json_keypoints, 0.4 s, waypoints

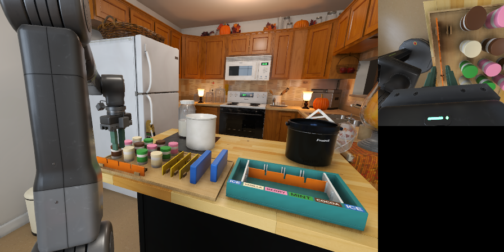R 231 363 108, 0 0 -100, 86 52 0, 22. Base. Camera 66 -331 337, 56 80 -22, 82 -57 2
{"arm": {"points": [231.1, 363.9, 227.8, 213.3, 352.6, 107.8, 249.5, 374.4, 107.9]}, "base": [0.0, 0.0, 0.000]}

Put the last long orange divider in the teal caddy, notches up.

{"arm": {"points": [228.7, 365.7, 156.8, 210.4, 354.8, 36.8, 246.6, 376.6, 36.8]}, "base": [0.0, -0.1, 0.000]}
